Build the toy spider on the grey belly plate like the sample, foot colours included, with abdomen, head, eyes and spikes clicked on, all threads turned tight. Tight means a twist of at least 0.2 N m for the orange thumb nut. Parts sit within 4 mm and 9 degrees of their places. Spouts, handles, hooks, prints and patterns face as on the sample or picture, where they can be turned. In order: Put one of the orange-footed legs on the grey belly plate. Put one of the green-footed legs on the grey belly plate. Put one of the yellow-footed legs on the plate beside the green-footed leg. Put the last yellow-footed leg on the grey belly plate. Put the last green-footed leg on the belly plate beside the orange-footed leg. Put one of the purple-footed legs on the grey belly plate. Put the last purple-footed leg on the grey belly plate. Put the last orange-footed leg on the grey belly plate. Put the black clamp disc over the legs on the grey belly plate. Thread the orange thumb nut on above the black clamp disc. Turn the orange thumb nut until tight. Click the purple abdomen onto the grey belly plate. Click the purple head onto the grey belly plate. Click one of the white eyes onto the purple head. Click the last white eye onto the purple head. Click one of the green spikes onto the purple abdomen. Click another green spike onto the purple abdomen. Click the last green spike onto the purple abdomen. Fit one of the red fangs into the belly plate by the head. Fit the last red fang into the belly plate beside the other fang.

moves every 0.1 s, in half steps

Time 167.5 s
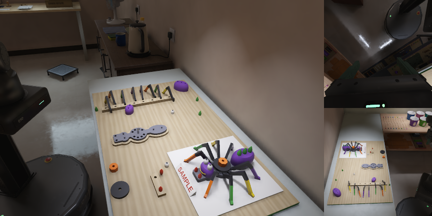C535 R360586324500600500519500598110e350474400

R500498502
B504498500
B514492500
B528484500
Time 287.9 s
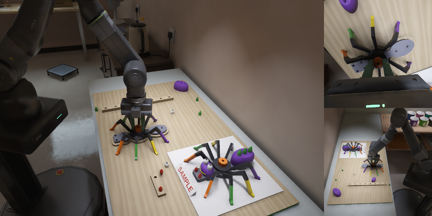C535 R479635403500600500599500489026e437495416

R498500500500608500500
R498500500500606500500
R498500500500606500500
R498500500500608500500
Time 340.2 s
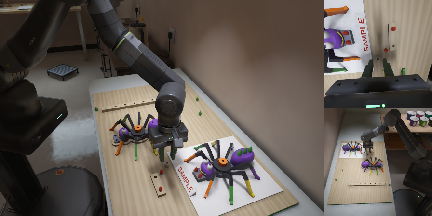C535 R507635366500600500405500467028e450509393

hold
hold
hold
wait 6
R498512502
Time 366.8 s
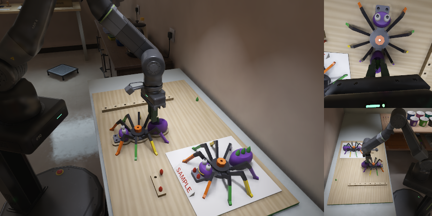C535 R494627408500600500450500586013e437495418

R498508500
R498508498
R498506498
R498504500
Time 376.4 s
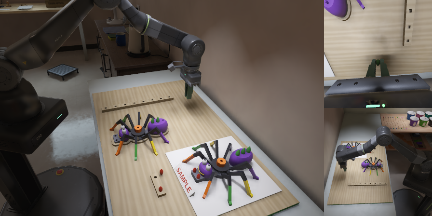C535 R531626448501600500467500594012e452517438

R433498412
R433498412
R433498412
R433498414498498502500
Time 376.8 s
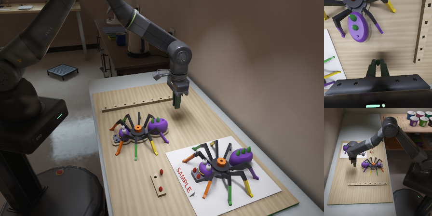C535 R516626428501600500466500594012e446505428

R437498419
R446498431
R463498452500500500500
R480498473
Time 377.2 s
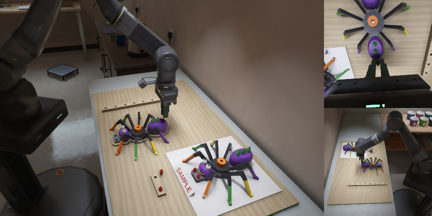C535 R505625413500600500465500594012e441499420

R489500491
hold
hold
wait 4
R500500500
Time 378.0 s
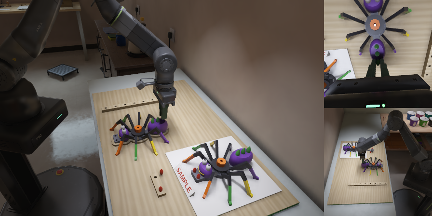C535 R504626412500600500465500594012e441499420

hold
hold
hold
R498502498
R498506498
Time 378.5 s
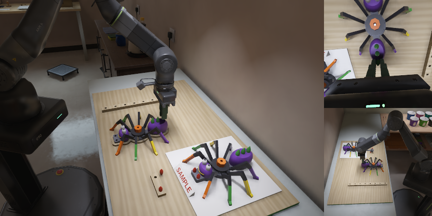C535 R504626412500600500465500594012e441499420

R498508498
R498508500
R498508500
R498506500
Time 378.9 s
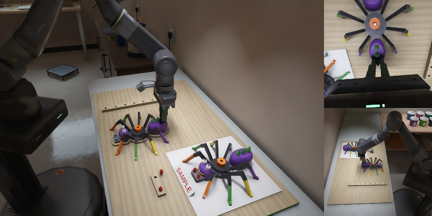C535 R504628412500600500465500594012e443500420

hold
R498500498
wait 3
R498500500500500500510
R498500500500500500509
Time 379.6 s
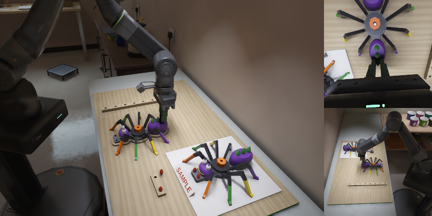C535 R504629412500600500466500594012e443501420

hold
hold
hold
R498486500
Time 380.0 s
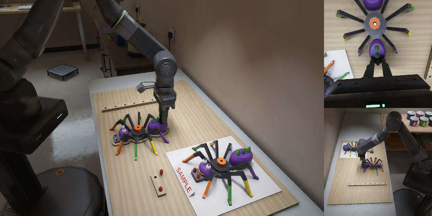C535 R504629412500600500465500594021e443501420

R498474500
R498470498
R498472498
R498482498
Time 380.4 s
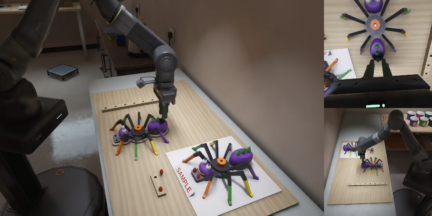C535 R504623412500600500465500594021e440498420

hold
hold
R498498500500500500479
R498498500
hold
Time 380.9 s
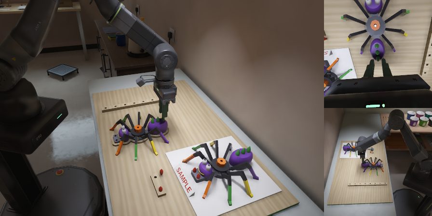C535 R504623412500600500465500594017e440497420

hold
hold
hold
R498500500
R498506500
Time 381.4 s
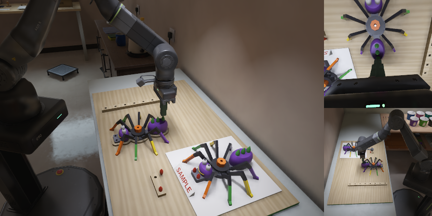C535 R504623412500600500465500594000e440497420

R498512500
R498516498
R498520498
R498526498
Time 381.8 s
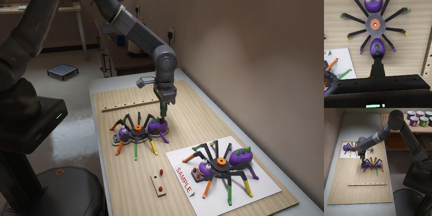C535 R504624412501600500465500594000e441498420

R496532498
hold
hold
R498516500
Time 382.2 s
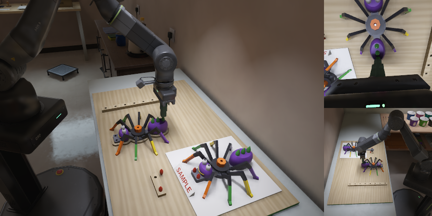C535 R504624412501600500465501594000e441498420

R496502500
R498492498
R498486494
R497488478500496498500
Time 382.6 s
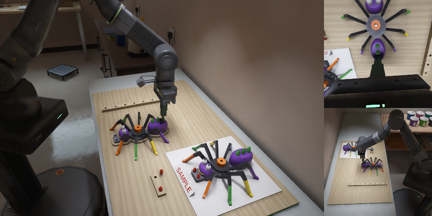C535 R504623411500600500465500594000e440498419

R496494458500492500500
R496498430500488500500
R495498406500484500525
R494498394500482500500
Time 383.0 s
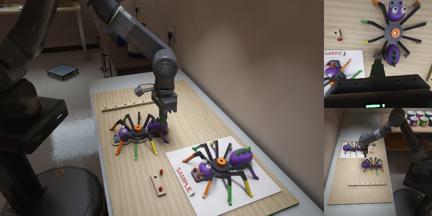C535 R503622394500600500455500590000e440497412

R494500390500482500500
R496502390500482500500
R496506392500482500500
R494524398500482500500
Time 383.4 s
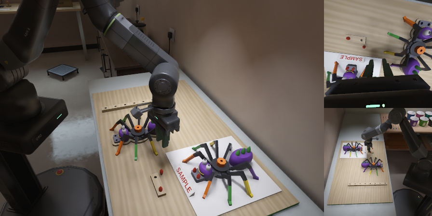C535 R503624370500600501443499582025e442499398

R495544406498484500500
R498544432498488498500
R498534460
R497516482500498500500
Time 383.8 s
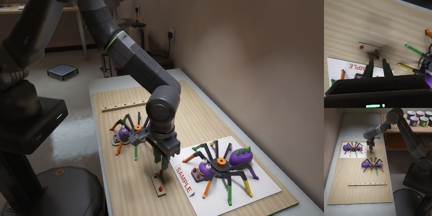C535 R502633357500600500437500578025e446506388

R498504496500498500500
hold
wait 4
R498498502
hold
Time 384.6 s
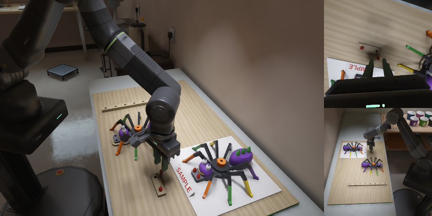C535 R502633357500600500437500578025e446507388

hold
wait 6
R498514500
R498530500
R498536500
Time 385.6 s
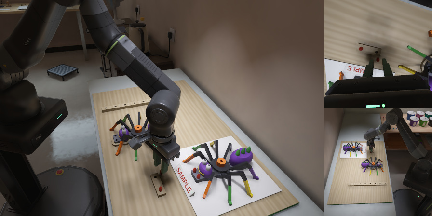C535 R502636357500600500437500577025e448509388

R500530500
R498518500
hold
hold
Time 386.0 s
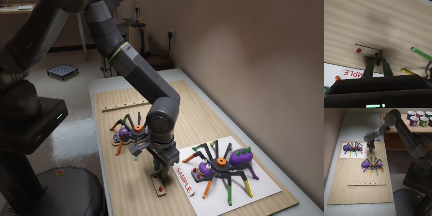C535 R502641356500600500437500578025e450511387

R498498502498500500475
hold
hold
hold
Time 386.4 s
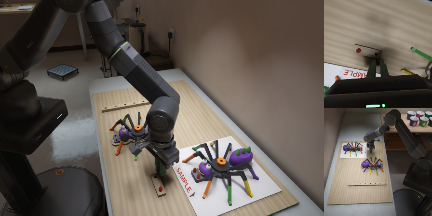C535 R502641357500600500437500578010e450511387

hold
hold
R498480500
R496460504
R481432515500504500500
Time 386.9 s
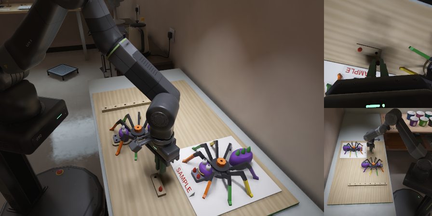C535 R502636357500600500437500578010e448509388

R464416528500508500500
R443426547500512500500
R425454562502516500500
R420478569502518500500
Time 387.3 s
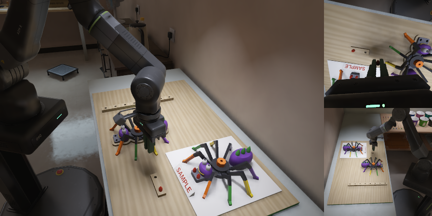C535 R490622366501600500444501583010e435494395

R416492569500518502500
R414500569500520502500
R416500569500520500500
R420498567500518500500
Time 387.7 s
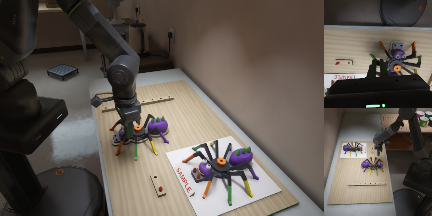C535 R472621382500600499457501590010e425485403

R425500562500516502500
R442506545502512502500
R464516528502508500500
R483540513
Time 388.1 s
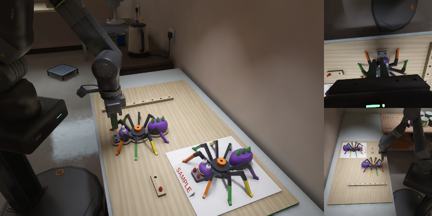C535 R459623392500600500466500594010e420482409

R494560504
R500554500
R500536500
R500518500
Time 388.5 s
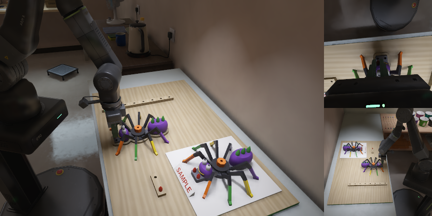C535 R459634393500600500466500594010e430489409

hold
hold
hold
hold
R498502500
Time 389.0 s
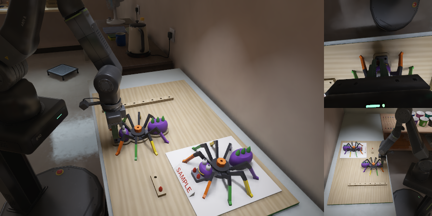C535 R459635393500600500466500594010e431489409

R498506498
R498508498
R498508500
R498508500
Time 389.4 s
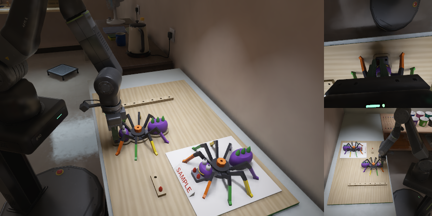C535 R459637393500600500466500594010e433491409

R498508500
R498504500
hold
hold
R498506500
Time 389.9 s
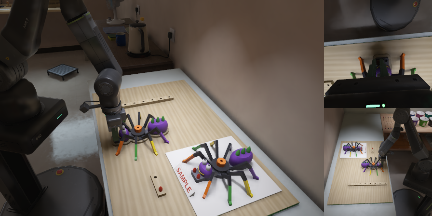C535 R459638393500600500466500594010e434491409

R498510500
R498512500
R498514500
hold
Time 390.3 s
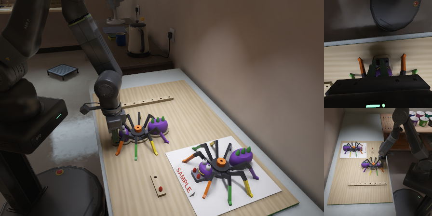C535 R459639392500600500466500594010e435493409

hold
R498506500
R498502500500500500510
R498500502500500500506
hold
R498500500
hold
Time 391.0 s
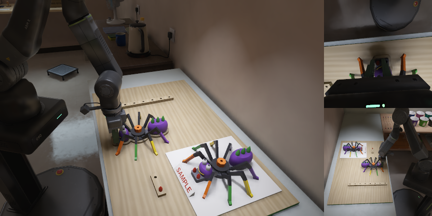C535 R459639393500600500466500594016e435493409

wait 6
R498500498
hold
hold
hold
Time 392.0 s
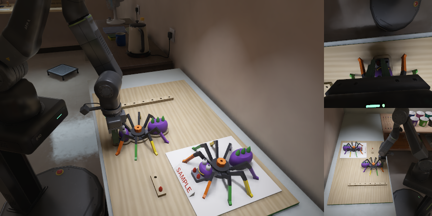C535 R459640392500600500466500594016e435493409

R498480500
R498460500
R498440500
R502430496
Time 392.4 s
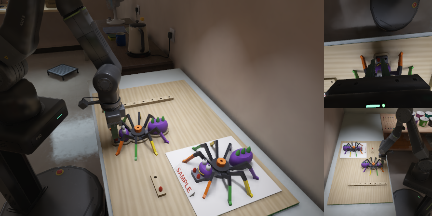C535 R459632392500600500466500594016e428487409

R515448479
R532474460
R549492439
R560498425500500500509
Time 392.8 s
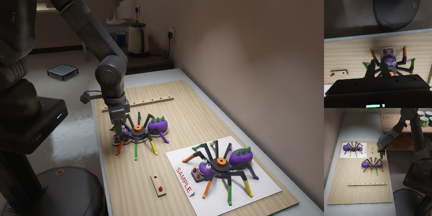C535 R466624384500600500466500594016e424485404

R565500416
R567500414
R567500416
R567498416
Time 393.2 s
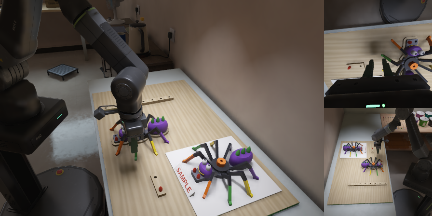C535 R481624365500600501466499594025e432492393

R567498416498502500500
R566502418
R560516425
R552532435500500498500
